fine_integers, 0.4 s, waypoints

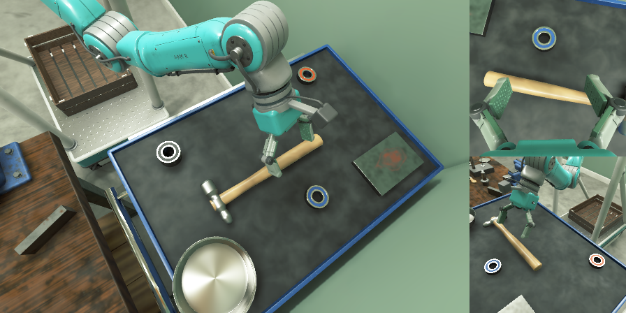R 1101 348 1050, 62 13 -77, 23 -97 2, 96. Camera 1153 128 1467, -25 27 -93, 54 83 9
110114,34775,105014,-28768,-3446,-10420,9600

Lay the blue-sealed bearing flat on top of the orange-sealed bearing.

115116,36999,105007,-28492,-3733,-10353,9600
